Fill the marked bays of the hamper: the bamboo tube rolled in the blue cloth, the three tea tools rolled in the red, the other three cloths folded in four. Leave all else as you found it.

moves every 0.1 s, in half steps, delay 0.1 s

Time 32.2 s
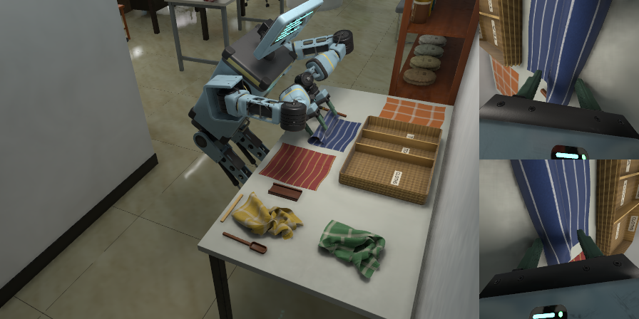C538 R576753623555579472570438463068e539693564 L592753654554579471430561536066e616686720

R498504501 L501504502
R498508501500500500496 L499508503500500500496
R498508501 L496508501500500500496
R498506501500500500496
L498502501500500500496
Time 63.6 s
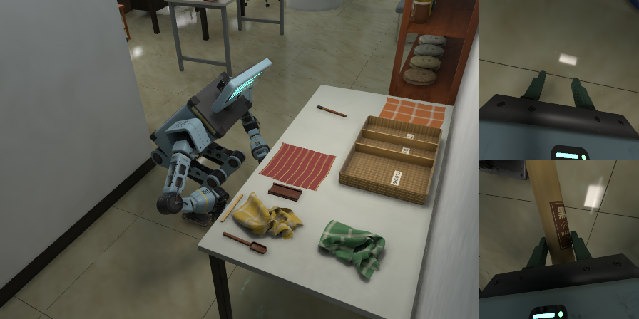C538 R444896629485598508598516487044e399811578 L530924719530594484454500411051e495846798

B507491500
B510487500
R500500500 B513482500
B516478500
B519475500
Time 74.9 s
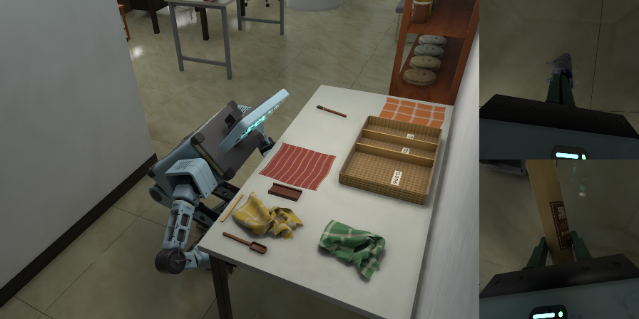C538 R457896546485598508598516487044e411811495 L545892636530594484440506421003e518839722

B467509500
B456512500
B448514500
B442515500
B438516500
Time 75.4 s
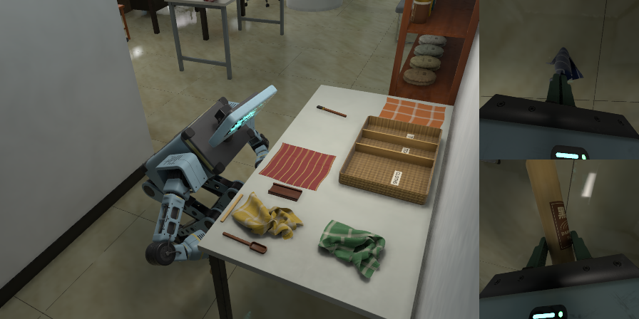C538 R440896561484598508598516487044e393811512 L528892651530594484440506421003e500839738

B438516500
B440516500
B445514500
B452512500
B462510500
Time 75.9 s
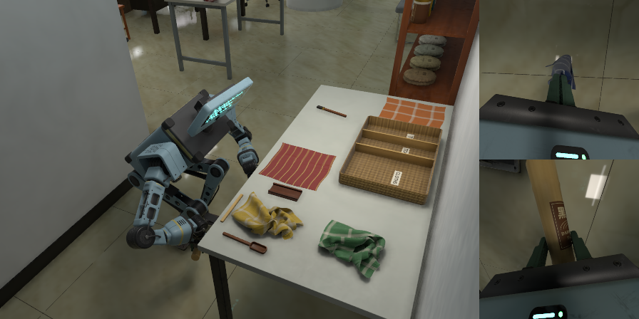C538 R416896583485599508598516487044e370811533 L504892673531594484440506421003e476838760

B473507500
B486504500
hold
hold
hold
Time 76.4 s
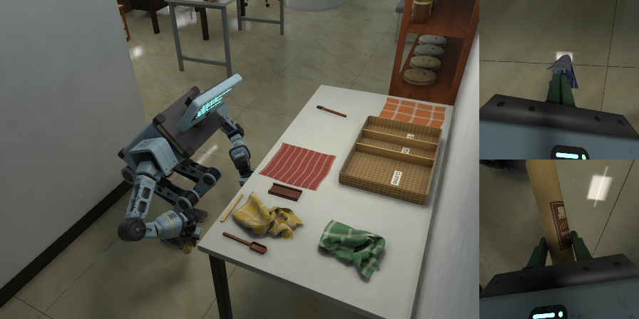C538 R408896589485598508598516487044e364811538 L497892679530594484440506421003e470838765

hold
hold
hold
hold
R500498500 L500498500
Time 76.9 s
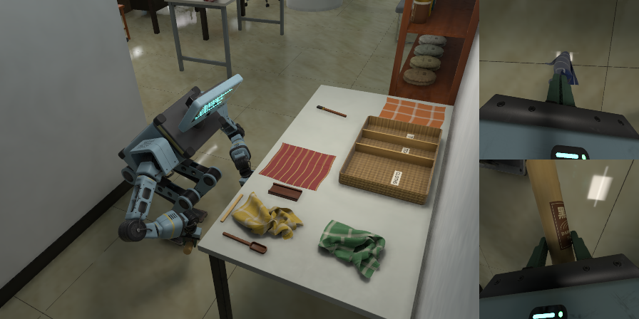C538 R409896589485598508598516487044e364811538 L497892679530594484440506421003e470838765

R500492500e494496502 L500492500e489500498
R500482500e491492504 L500484500e480498497
R498474501e491486504 L498476501e480492497
R500466500e491478504 L500466500e482484498
R500458500e489470504 L500458500e483476496
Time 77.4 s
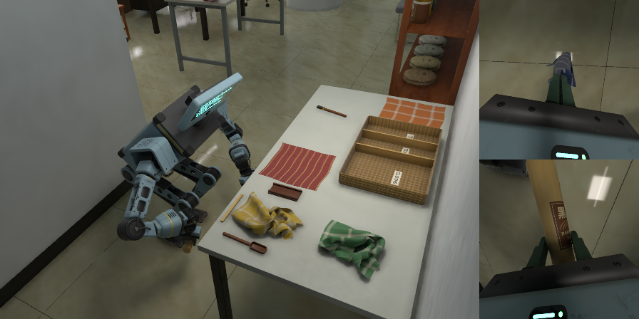C538 R408892589485598508598516487044e362808539 L496888679530594484440506421003e467837764

R500448500e489462504 L502448499e483472496
R500444500e489460504 L500444500e485470495
R502448499e491460505 L500448500e486466497
R502454499e492460507 L500454500499500498500e486464497
R502456499499500498500e492460507 L502456499e488462496
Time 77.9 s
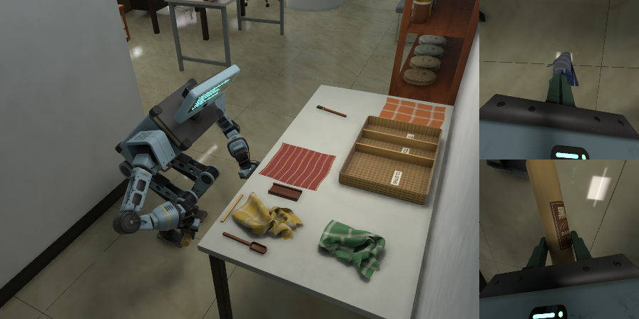C538 R409879589485598508598516487044e359798541 L497874679531594484440506421003e463828763

R501456502e492460507 L502458499e490462495
R501458502e494460507 L500460500e490460495
R502458499e494460507 L500458500e488460496
R502458499e495460508 L500458500e488458496
R502456499e495458508 L500456500e489456498
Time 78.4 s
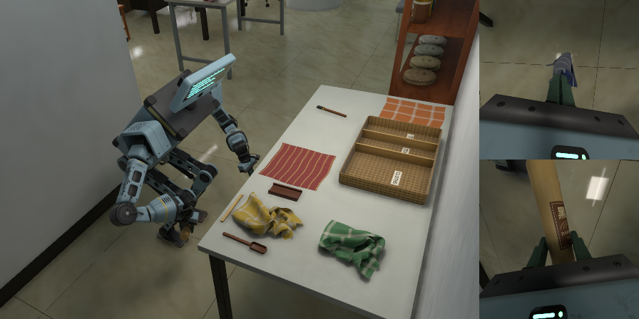C538 R409867589485599508598515487044e358787543 L497863679531594484440506420003e460818762

R500454500e494456507 L500454500e490456497
R500456500e494458507 L500458500e490458495
R500460500e495460508 L500462500e488458496
R500458500e495460508 L500460500e490458495
R500458500e494460507 L500458500e490458497
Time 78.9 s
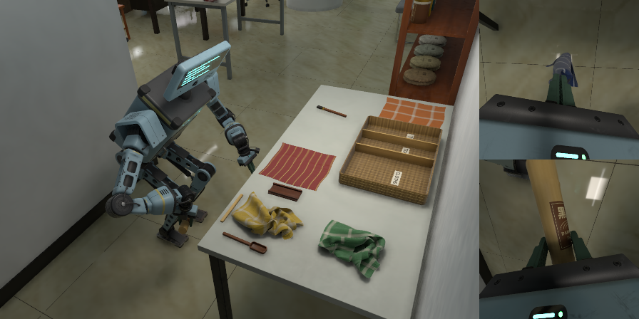C538 R409856589485599508598516487044e356776545 L497851679531594484440506421003e457806761

R500462500e494460507 L500462500e490460497
R500460500e496460506 L502460499e490460497
R500458500e496460506 L500458500e492460497
R500460500e496462506 L500462500e490460497
R500458500e494462507 L500460500e490460495
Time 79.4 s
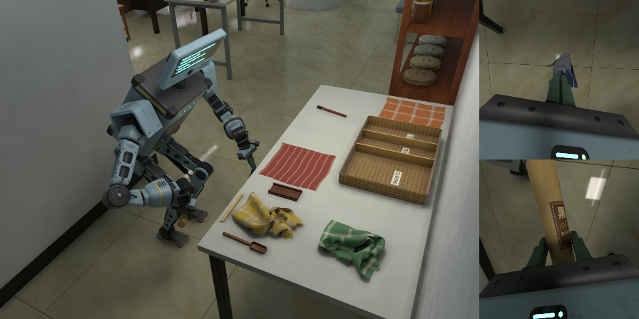C538 R409845589485599507598515487044e355765547 L497840679531594484440506421003e454795761

R500460500e496462506 L500462500e490460497
R500460500e496462506 L500460500e492460497
R500458500e496462506 L500458500e492462495
R500458500e496462506 L498460501e490464495
R500458500e496462506 L498462501e490464495
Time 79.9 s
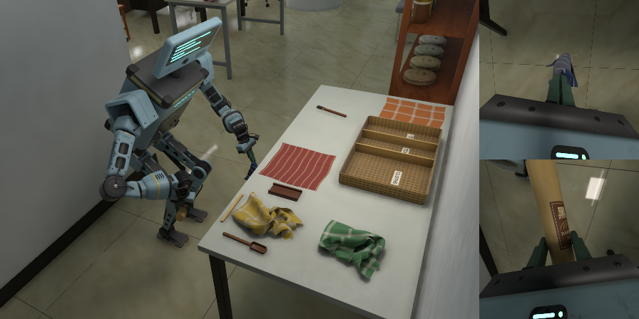C538 R409834589485599507598516487044e354755548 L497829679531594484440506421003e452785760

R499462503e496464506 L498464501501500502500e490464495
R499466503e497466508 L501466502e490464495
R500474500503500501500e498472507 L501476502e488470496
R500484500e498484505 L498486501e488484496
R498492501e497496503 Le490496495
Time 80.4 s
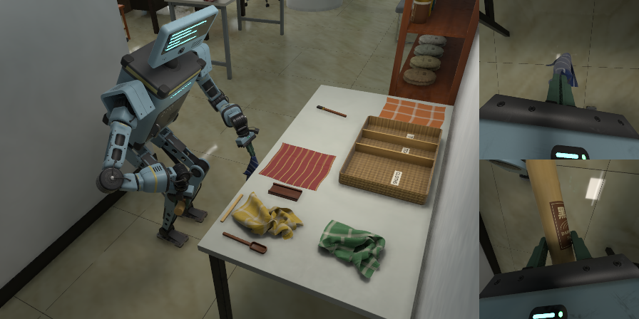C538 R409826589485598508598516487044e353747550 L497821679530594484440506421003e449777758

hold
hold
hold
hold
hold
L500498500
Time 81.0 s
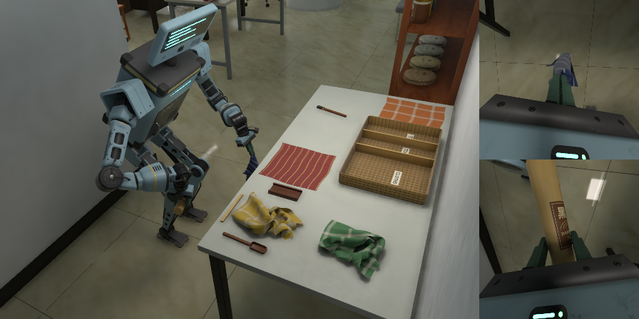C538 R409825589485598508598516487044e352748550 L497821679531594484440506421003e448777758

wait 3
R503484492499512498500 L501478497496502501500
R507472484499526496500 L503456492493504505500
R506466483500530496500 L505446492491506505500
R506464483500530496500 L505446492490506506500
R507462480500530494500 L505444490490506506500
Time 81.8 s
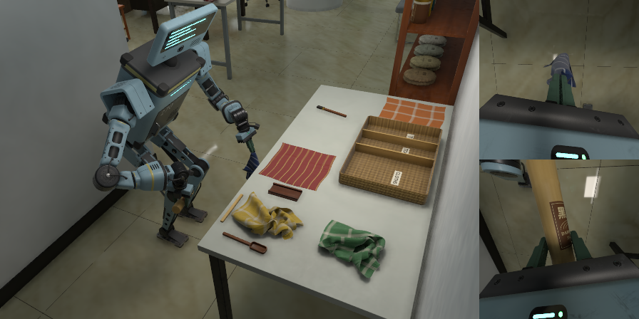C538 R410820586489599510594514470044e349743548 L497812678527594478437500422003e451776759

R508460477500530494500 L505440490490506506500
R508458477500530496500 L505436490491506504500
R508454477499530496500 L503434490491506505500
R510452475499530496500 L504430488491504505500
R509450473500530496500 L504426488490504506500
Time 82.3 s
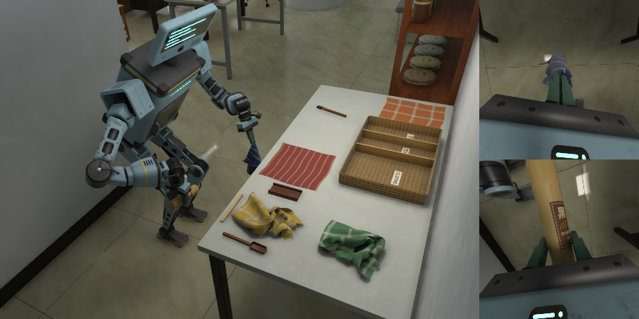C538 R412808580497599511583509445044e345734545 L498795675521593469433490426003e458774757

R508446471500530494500 L504420488490506506500
R510442470500530494500 L503416486491506505500e553476486
R509438469500530494500 L503412486491506505500e573456500
R509436469500530496500 L503410486490506506500e584440512
R509434469500530496500 L503404486490506506500e587428513
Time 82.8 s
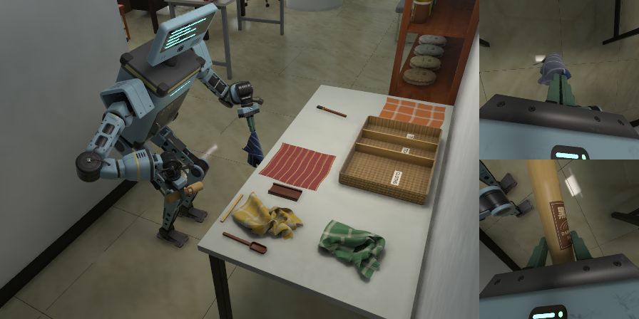C538 R414793572505599510564505424044e340720542 L499773672515590460430481431003e474765755

R509434467500530494500 L501402485490506506500e582420511
R508432465500530494500 L501398485490506506500e576414509
R508430465500530496500 L501396485490506506500e569408507
R507430467500530496500 L501396485490506506500e558418495
R507432467498532494500 L498394484490504506500e549426487
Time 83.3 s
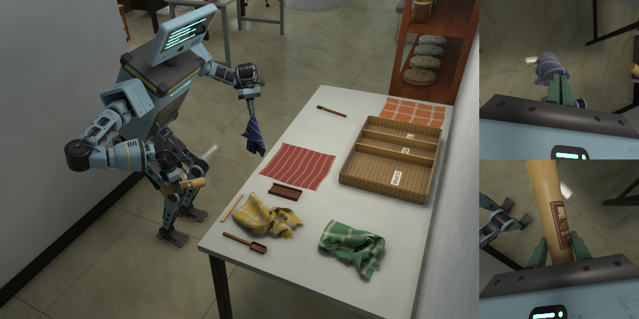C538 R416775563512599508541502409044e336705541 L500746668508587451428471437003e493743756

R505434470500530494500 L496396484490506506500e542432481
R505432468500530494500 L498396484489506504500e537428486
R504436471500530496500 L496400484489506504500e532430483
R502438473500530496500 L495398487491506505500e528438474
R501442474500530494500 L495402487491506505500e524438478
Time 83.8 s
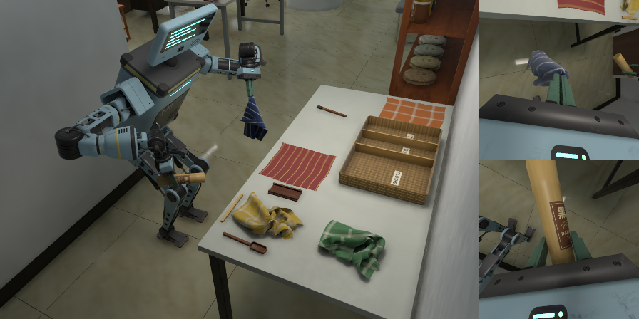C538 R418758555518598502513500401044e331694543 L499719664501582443427462443003e503724751

R501446474498530494500 L495406487490506506500e519438482
R500448478498530494500 L493412488490504506500e515446483
R501450480500530496500 L493414488489504504500e513454472
R499454481500530496500 L494420490489506504500
R500458483500530494500 L494422490490506506490
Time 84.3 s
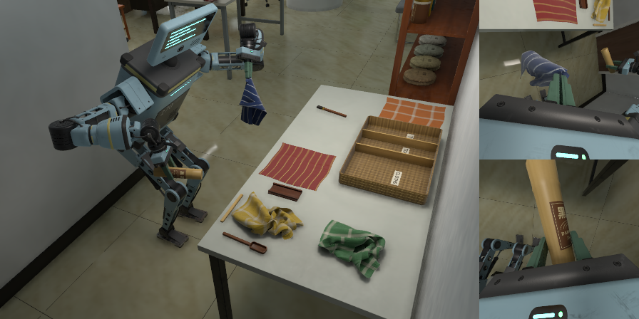C538 R418744549523597496485499401044e328688546 L497694661494577436426454451002e507710744

R499460486500530494500 L494428490491506505500e507458478
R498462484500530494500 L495432491491506504500e503450497
R499464486499530496500 L493436492489506504500e501458497
R499466487499528496500 L493438494490504506500e501468491
R499478492499518496500 L493442492490506506500
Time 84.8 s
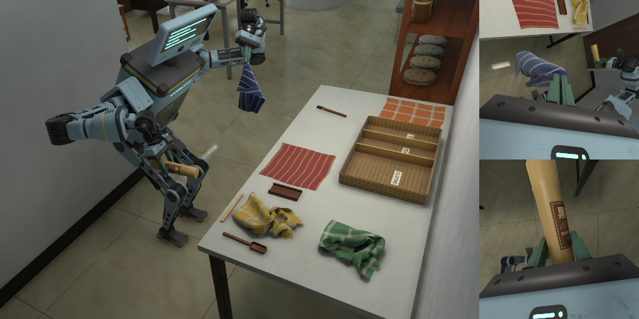C538 R417734545525596488458500409044e327685547 L495676658487571430426446459002e508699741

L493446492490506506500
L493448494490506506500
L493454494491504504500
L497470497494502502500
hold
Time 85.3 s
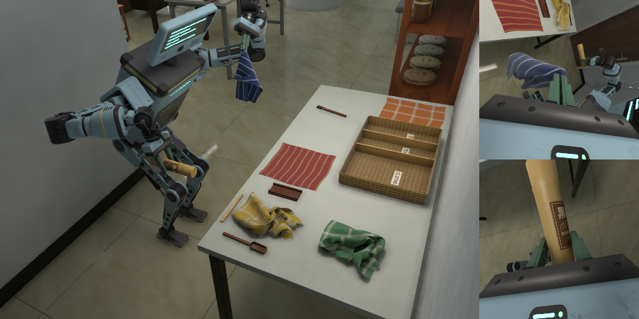C538 R417732544526596486453500412044e326684548 L494662656481564425427440467002e508693736

hold
hold
hold
hold
hold
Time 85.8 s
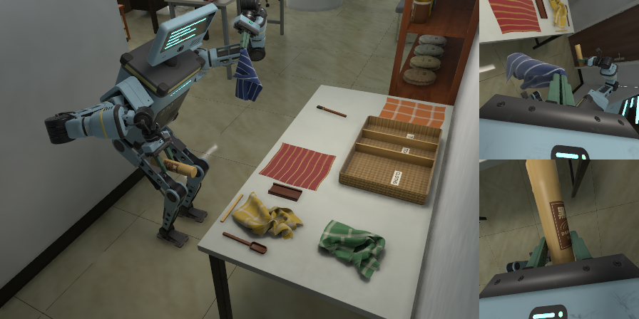C538 R417732544526596486453500412044e326684548 L494662656480563425428439468002e508693736

hold
hold
hold
hold
hold
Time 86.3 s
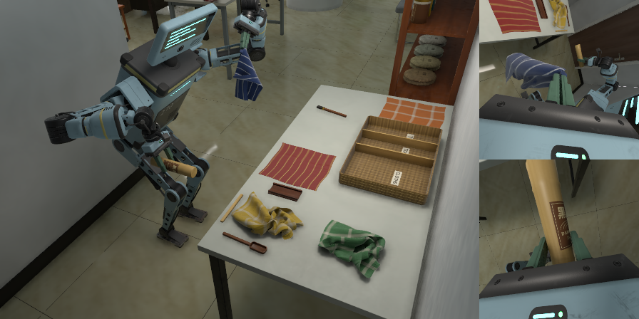C538 R417732544526596486453500411044e326684548 L494662656480563425428439467002e508694736

hold
hold
hold
hold
hold
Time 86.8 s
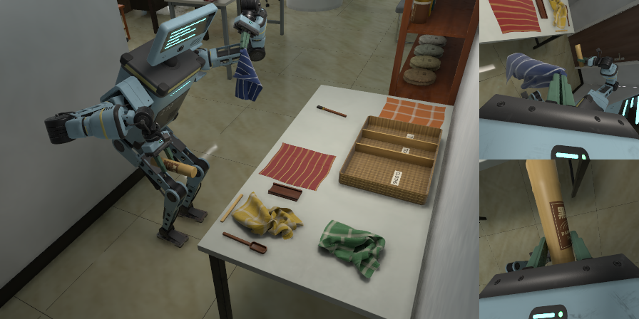C538 R417732544526596486453500411044e326684548 L494662656480563425428439467002e508694736

hold
hold
hold
hold
hold
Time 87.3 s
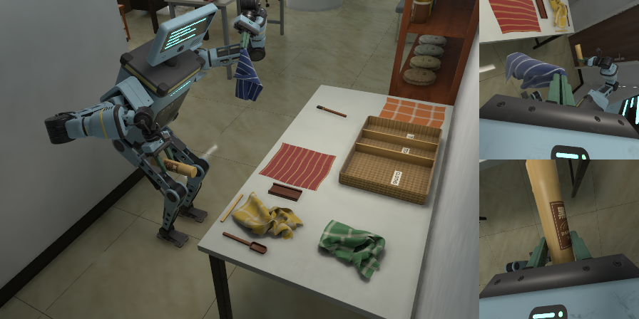C538 R417732544526596486453500411044e326684548 L494662656480563425428439467002e508693736

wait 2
B503501500
B509503500
B517507500
B526511500
L504502500 B535515500
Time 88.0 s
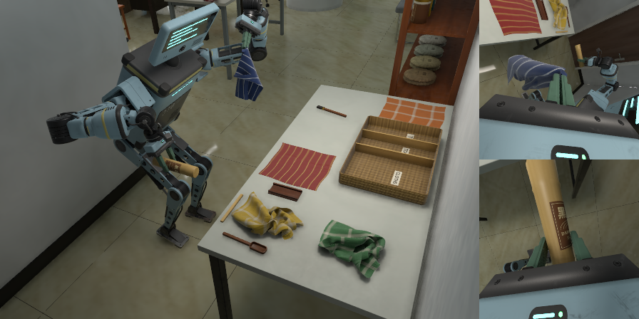C538 R422732543526596486453500411044e333684547 L498661656481564425427440467002e515693736

B543519500
B549522500
B554524500
B559525500
B562526499
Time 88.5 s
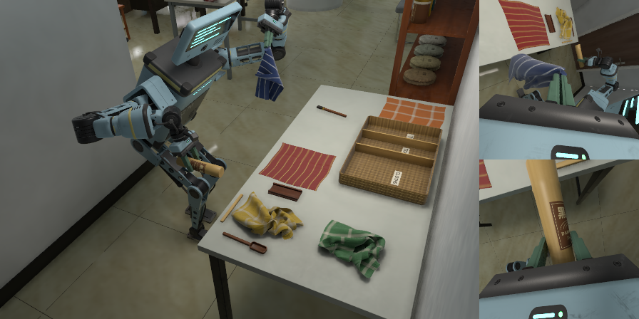C538 R450732542526596486453500411044e362684545 L526662654480564425427439467002e544693734

B563527499
B564528500
B562527500
B560526500
B557525500
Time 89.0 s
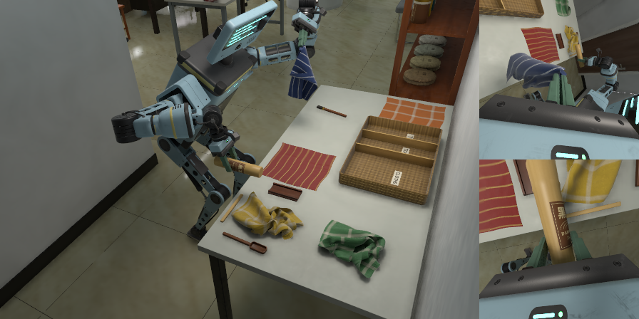C538 R487732539526596486453500412044e399684543 L563662651480563425428439468002e581693731

B553523500
B546520500
B539517500
B531513500
B523510500
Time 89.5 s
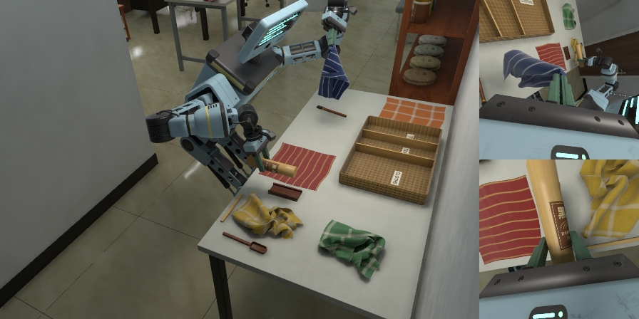C538 R514732537525596486453500412044e424684541 L591662649480563425428439468002e606693729

B514506500
hold
hold
hold
hold
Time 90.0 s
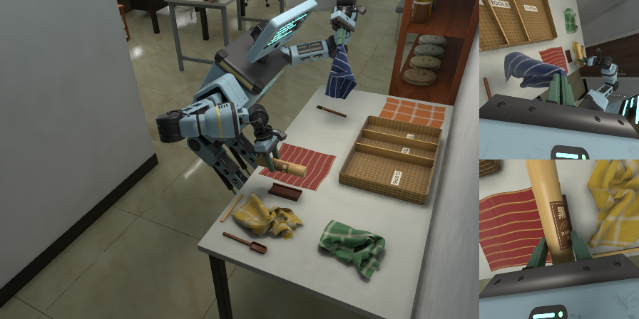C538 R519732536526596486453500412044e428684540 L595662649480563425427439468002e610693728

hold
hold
hold
hold
hold
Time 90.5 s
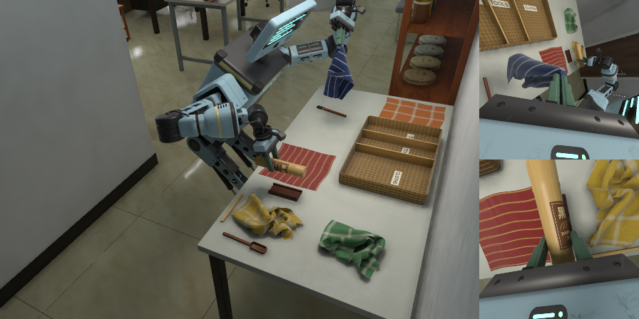C538 R519732536526596486453500412044e428684540 L595662649480563425427439468002e610693729

hold
hold
hold
hold
hold
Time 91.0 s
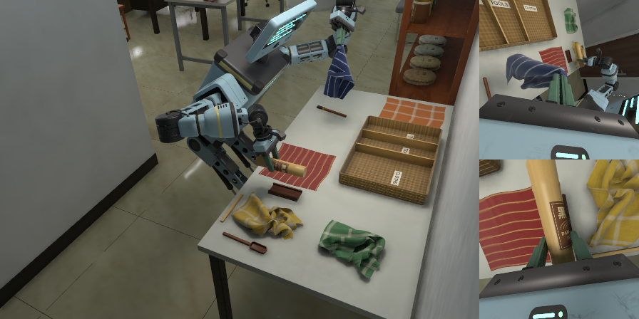C538 R519732536526596486453500412044e428684540 L596662649480563425427439468002e610693729

hold
hold
hold
hold
hold
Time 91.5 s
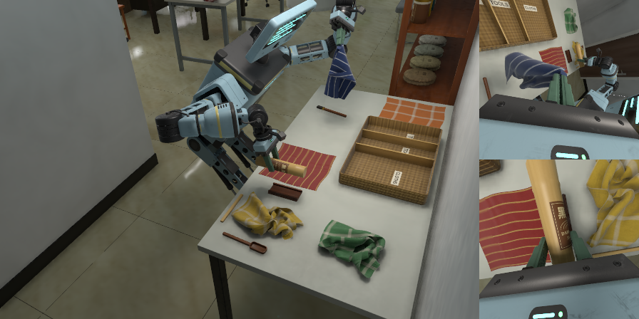C538 R519732536526596486453500412044e428684540 L596662649480563425427439468002e610693729

hold
hold
hold
hold
hold
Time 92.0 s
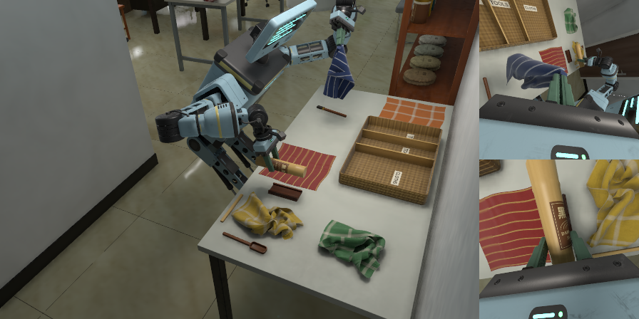C538 R519732536526596486453500412044e428684540 L596662649480563425427439468002e610693729

hold
hold
hold
hold
hold
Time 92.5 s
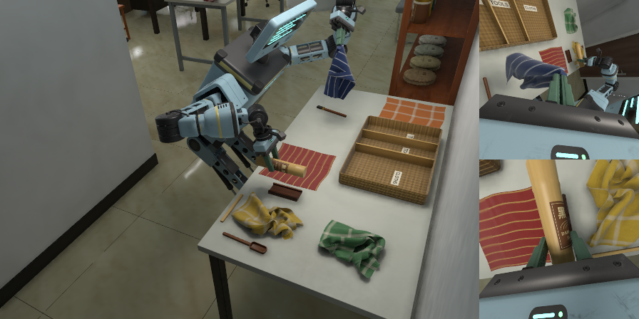C538 R519732536526596486453500412044e428684540 L596662649480563425427439468002e610693729

hold
hold
R504512499
R505524496
R506536493
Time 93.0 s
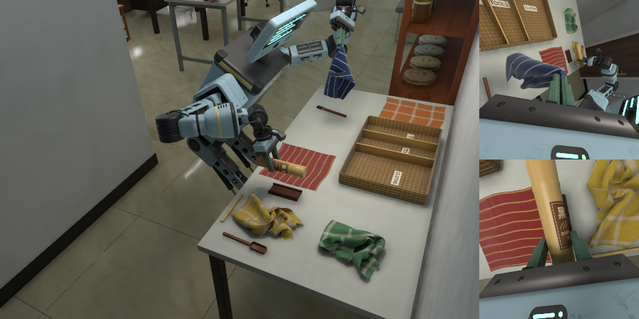C538 R520734536526596486453500412044e428685540 L596662649480563425427439468002e610693729

R508542493
R509548495
R507550495
R505550496
R504546499
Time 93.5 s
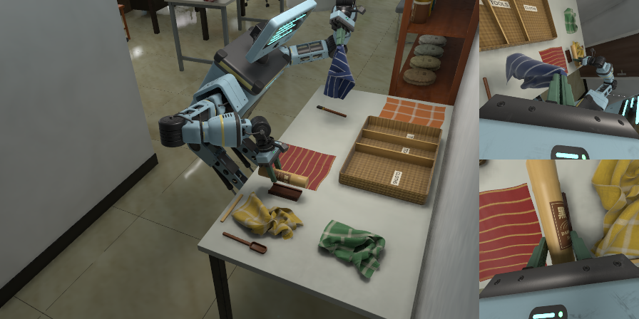C538 R522746535526596486453500411044e431688538 L596662649480563425427439468002e610693729

R504538499
R502530499
R500516500
hold
hold
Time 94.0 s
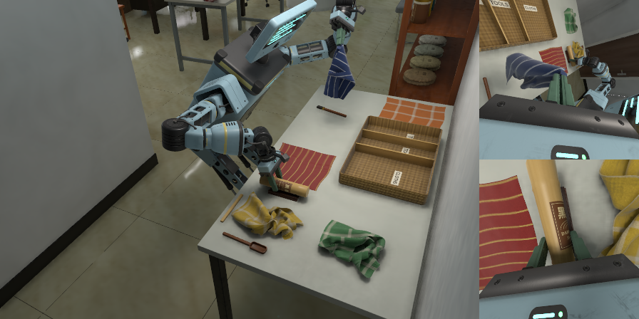C538 R522754534526596486454500411044e432690537 L596662649480563425427439468002e610693729

R500498500
R500500500500500500520
hold
R500500500
hold
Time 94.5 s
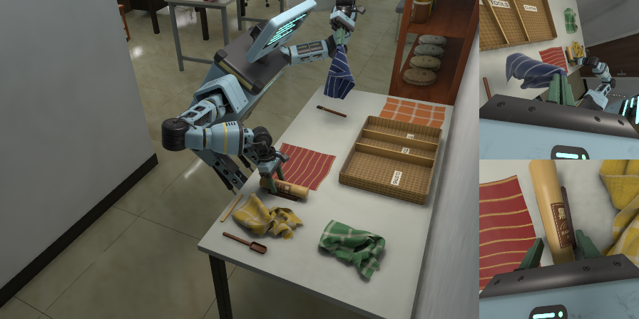C538 R522754534526596486454500411064e432690537 L596662649480563425427439468002e610693729

R500498500
R499482503
R497466503
R497458503
R497460503
R499476503
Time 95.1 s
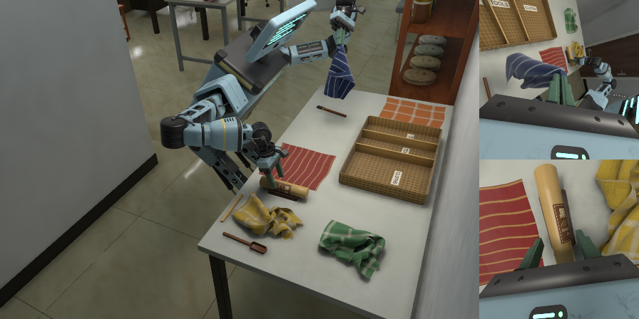C538 R522747535526596486453500412064e430687538 L596662649480563425427439468002e610693729

hold
hold
hold
R504482505501490491500
R509464512502480484500
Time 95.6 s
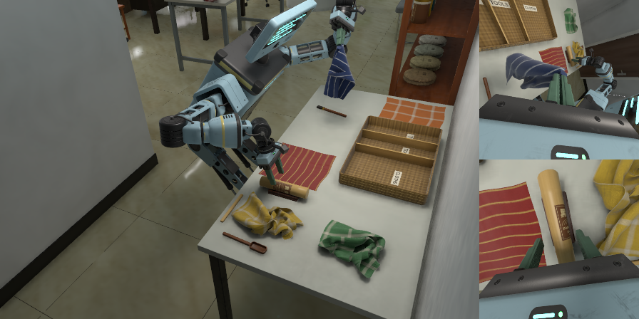C538 R522745535526596487454500411064e429685539 L596662649480563425427439468002e610694729

R512454519504476481500
R515454522505474481497
R518454525505474481500
R522456530504476481497
R526456539504476481500
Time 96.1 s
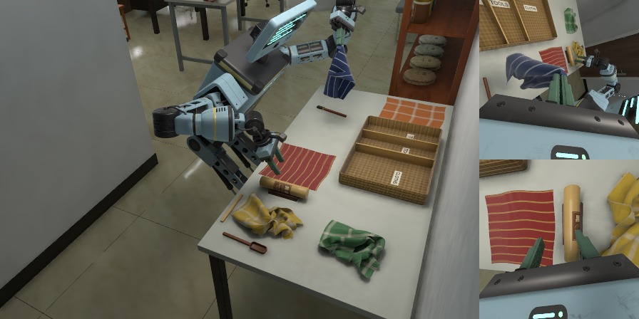C538 R525733541544590498476510403060e424681544 L596662649480563425427439468002e610693729

R531454546505474479500
R535456551505474479500
R537460556504476481500
R540462564504476481497
R544466569505474481500
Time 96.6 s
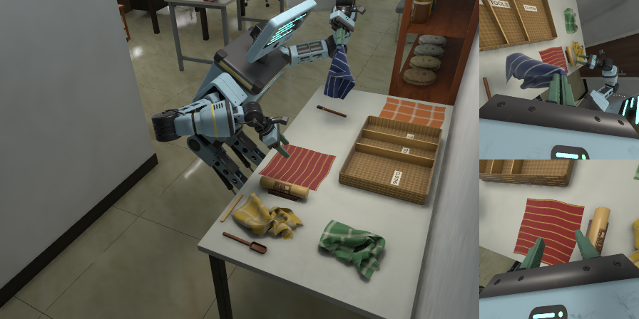C538 R534722554558581513501515401057e427687540 L596662649480563425427439468002e610693729

R546470574505474481500
R548474578504476481500
R550476579504476481500e596598460
R550480579504474481500e602586471
R548484580504474481497
